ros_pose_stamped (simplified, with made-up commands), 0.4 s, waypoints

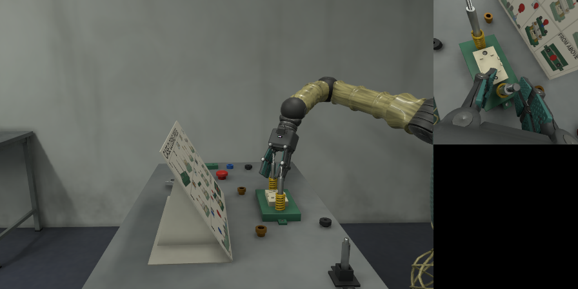R 611 -259 92, 41 35 -84, 65 -76 0, 46. Camera 946 785 439, -14 -96 -22, -99 15 -2
pose: {position: {x: 0.6111, y: -0.2589, z: 0.0924}, orientation: {x: -0.899, y: -0.334, z: -0.266, w: 0.098}}
gripper: {position: 0.0465}

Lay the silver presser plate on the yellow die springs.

pose: {position: {x: 0.6219, y: -0.2674, z: 0.2004}, orientation: {x: -0.899, y: -0.337, z: -0.263, w: 0.100}}
